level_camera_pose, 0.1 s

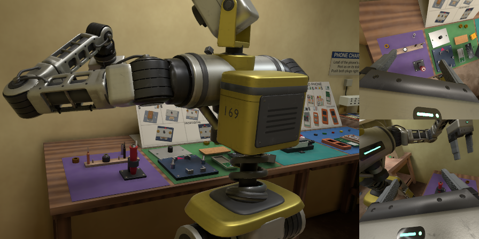R 52 125 1027, -59 23 -77, -81 -8 59, 110. L -215 159 1018, 10 86 50, 99 -10 -4, 110. Base. Camera 452, 1 24 97, 100 -5 0
R513531507441523423419492559110 L446540505510586550599490496110 B500500500

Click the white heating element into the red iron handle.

L452547510506590543600496495110
